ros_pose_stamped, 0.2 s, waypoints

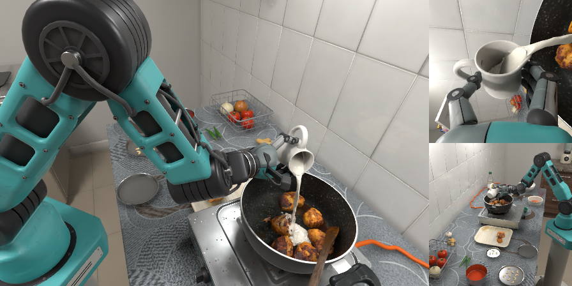R 380 -481 316, 77 -60 -19, -24 -1 -97, 59, tips 0 -35 122, 19 35 123, 0 39 123, -19 40 123. Camera -100 -460 680, 75 27 -61, 36 -93 3
pose: {position: {x: 0.3802, y: -0.4814, z: 0.3155}, orientation: {x: -0.392, y: 0.664, z: -0.592, w: 0.234}}
gripper: {position: 0.0595}
thumb: {thumb_x: 0.0000, thumb_y: -0.0354, thumb_z: 0.1215}
index: {index_x: 0.0193, index_y: 0.0353, index_z: 0.1232}
middle: {middle_x: 0.0000, middle_y: 0.0389, middle_z: 0.1233}
ring: {ring_x: -0.0193, ring_y: 0.0403, ring_z: 0.1233}

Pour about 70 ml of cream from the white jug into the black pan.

pose: {position: {x: 0.3795, y: -0.4821, z: 0.3176}, orientation: {x: -0.381, y: 0.666, z: -0.591, w: 0.247}}
gripper: {position: 0.0449}
thumb: {thumb_x: 0.0000, thumb_y: 0.0011, thumb_z: 0.1088}
index: {index_x: 0.0193, index_y: 0.0139, index_z: 0.1185}
middle: {middle_x: 0.0000, middle_y: 0.0161, middle_z: 0.1204}
ring: {ring_x: -0.0193, ring_y: 0.0187, ring_z: 0.1205}
